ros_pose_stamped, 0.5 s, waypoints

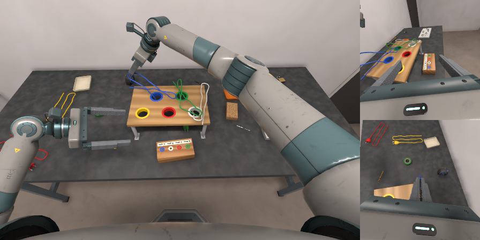R 750 224 264, 15 58 -80, 96 -26 -1, 4. L 451 207 246, 28 -87 -41, -95 -31 0, 128. Base. Head 0 54. Camera 128 3 743, 58 0 -82, 0 -100 0
right_pose: {position: {x: 0.7496, y: 0.2242, z: 0.2640}, orientation: {x: -0.755, y: -0.575, z: -0.248, w: 0.193}}
right_gripper: {position: 0.0037}
left_pose: {position: {x: 0.4508, y: 0.2074, z: 0.2455}, orientation: {x: 0.679, y: -0.493, z: 0.441, w: 0.319}}
left_gripper: {position: 0.1280}
base: {forward: 0.0000, left: 0.0000, turn_left: 0.000}
head: {pan: 0.000, tilt: 0.950}

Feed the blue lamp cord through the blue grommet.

right_pose: {position: {x: 0.7516, y: 0.2060, z: 0.2139}, orientation: {x: -0.783, y: -0.594, z: -0.146, w: 0.112}}
right_gripper: {position: 0.0000}
left_pose: {position: {x: 0.4505, y: 0.2084, z: 0.2455}, orientation: {x: 0.679, y: -0.493, z: 0.441, w: 0.319}}
base: {forward: 0.0001, left: -0.0002, turn_left: 0.000}
head: {pan: 0.000, tilt: 0.948}
